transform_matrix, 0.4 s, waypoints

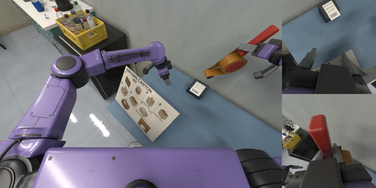R 555 -490 431, 89 19 -42, 7 -95 -29, 26. L 518 -156 255, 3 -43 -90, -100 -7 0, 80. Base. Head 0 60. Camera 117 -1 757, 50 0 -87, 0 -100 0
right matrix: 0.452 0.071 0.889 0.555 -0.229 -0.954 0.192 -0.490 0.862 -0.290 -0.415 0.431; gripper: 0.026
left matrix: 0.066 -0.997 0.030 0.518 -0.898 -0.073 -0.434 -0.156 0.435 0.001 -0.900 0.255; gripper: 0.080
base: 0.000 0.000 0.000
head: 0.000 1.050

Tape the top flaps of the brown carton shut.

right matrix: 0.451 0.071 0.890 0.555 -0.229 -0.954 0.192 -0.489 0.863 -0.290 -0.414 0.433; gripper: 0.012
left matrix: 0.066 -0.997 0.031 0.518 -0.898 -0.073 -0.435 -0.155 0.436 0.001 -0.900 0.255
base: -0.001 0.000 -0.011
